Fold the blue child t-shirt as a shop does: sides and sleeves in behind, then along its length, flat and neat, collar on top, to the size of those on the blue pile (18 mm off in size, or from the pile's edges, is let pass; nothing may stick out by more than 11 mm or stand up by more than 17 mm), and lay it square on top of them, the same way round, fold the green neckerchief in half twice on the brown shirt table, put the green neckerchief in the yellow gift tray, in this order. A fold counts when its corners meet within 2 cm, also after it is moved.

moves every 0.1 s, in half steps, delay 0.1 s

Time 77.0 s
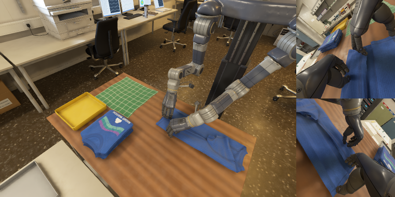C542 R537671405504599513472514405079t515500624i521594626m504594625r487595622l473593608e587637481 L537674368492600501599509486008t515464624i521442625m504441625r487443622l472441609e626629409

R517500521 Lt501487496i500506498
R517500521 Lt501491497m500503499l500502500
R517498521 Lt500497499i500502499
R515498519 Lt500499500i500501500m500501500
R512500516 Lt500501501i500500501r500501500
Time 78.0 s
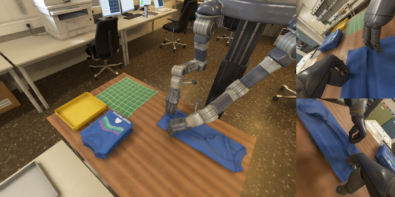C542 R543671413504599513472514405079t515500624i521594626m504594625r487595622l473593608e594635488 L537674368491600502599509486000t515459623i521444625m504444625r487448622l473446609e626629409

hold
Lt500504501
R502498500 Lm500500501
R502496500 L504500501t500504501i500498500m500499500r500499500l500498500
R502492500 L504494501t500506501i500497500m500497500r500494500l500494500
R502486500 L504488501t500506501i500496501m500496500r500492500
R502480500m500499500l500502499 L502482500498498498500t500507501i500496501m500496500r500492500l500494500e493494507
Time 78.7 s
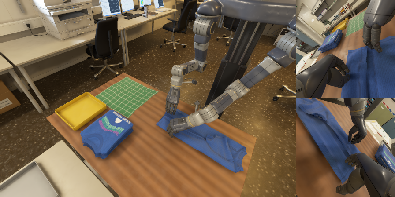C542 R543670413504599513472514405079t515500624i521594626m504594625r487595622l473593608e594635488 L537674368492600502599509486006t515463624i521442625m504442625r487445622l472443609e626629409

R500476498500498500500 L502476502l500494500
R500474498i500499500r500499500 L504472501500498498500t500504500i500496500m500496500r500495500l500493500
R500476498500498500500 L513470496500494498500
R502478498t500502500i499500500l499502499 L520464491500488498500t500503500i500496500m500496500r500496500l500496500
R503480496500498500500t500501500i500499500 L532460487501482496500t500504500i500496500m500496500r500496500l500496500
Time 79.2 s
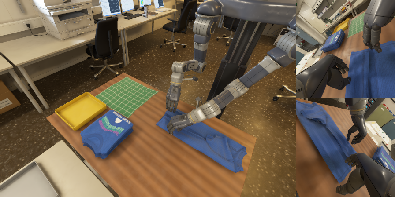C542 R543663412504599513473514405079t515500624i521593626m504593625r487594622l473592608e592636485 L540666367494600501599506491019t515470624i521436625m504436625r487435622l472433609e626629411

R503480494500496500500t500502500i499500500r500499500 L541458482501476496500t500504500i500496500m500496500r500496500
R506480491498494502500t500501500i500499500m500499500 L548466479499474496500t500506500i500495500m500495500r500495500l500495500
R508480487498492502500i500501500r500499500l499503499 L550474478500474498500
R509480483498490500500i500498500m500499500 L550486478500476498500t500506500i500495500m500495500r500495500l500495500
R509480481500490500500t500501500i501500500r500498500l499502499 L552496480500478498500e527512508
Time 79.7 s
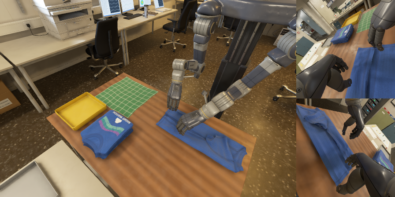C542 R543658410502599512478513403077t515502624i521593625m504593625r487593622l473592608e590637483 L551658362496600500599504512031t515476624i521430625m504430625r487429622l472427609e631631412

R509482479500490500500t500506500i500498500m500499500 L554500478500476498500t500506500i500495500m500494500r500495500l500495500
R511482480498488500500t500501500i500501500 L556500479500474498500t500504500m500496500
R514482478498488502500t500505500i500497500m500498500l500502499 L560500477500474498500t500505500i500494500m500495500r500495500l500494500
R516484478498488502500t500499500m500498500r500499500l500502499 L562500477500474498500i500496500l500496500
R516486478498488500500i500498500 L564500478500474498500t500505500i500494500m500495500r500494500l500495500
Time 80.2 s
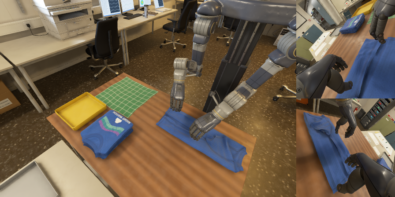C542 R546653403501599511490511401070t515506624i521590625m504591625r487591622l473589609e584638477 L568658356498600499593502538047t515484624i521422625m504422625r487422622l472419609e644636414

R516488478498488500500i500499500m500499500r500499500 L564500478500474498500i500497500r500497500
R516492478498488500500m500499500l499503499 L564500478502474498500t500506500i500495500m500495500r500495500l500495500
R515494480498490500500t500501500r500499500 L564500478502474498500t500503500i500497500l500497500
R515496482500490500500i500499500m500499500 L562498477500476498500t500505500i500495500m500495500r500495500l500495500
R519498483500490500500r500499500l499502499 L560498479500478498500i500497500l501498500
